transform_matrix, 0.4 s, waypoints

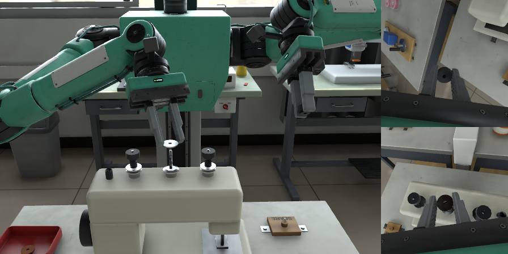R 609 -8 308, 66 24 -71, 34 -94 0, 28. L 587 242 353, 67 -1 -75, -74 -13 -66, 23. Base. Camera 1195 15 576, -92 2 -39, 3 100 0
right matrix: 0.667 0.337 0.664 0.609 0.238 -0.941 0.239 -0.008 0.706 -0.002 -0.708 0.308; gripper: 0.028
left matrix: 0.086 -0.741 0.666 0.587 -0.992 -0.128 -0.014 0.242 0.095 -0.660 -0.745 0.353; gripper: 0.023
base: 0.000 0.000 0.000

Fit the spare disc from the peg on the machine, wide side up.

right matrix: 0.666 0.337 0.666 0.609 0.237 -0.941 0.240 -0.007 0.708 -0.001 -0.707 0.301; gripper: 0.018
left matrix: 0.086 -0.740 0.667 0.587 -0.992 -0.128 -0.014 0.242 0.096 -0.660 -0.745 0.354; gripper: 0.012
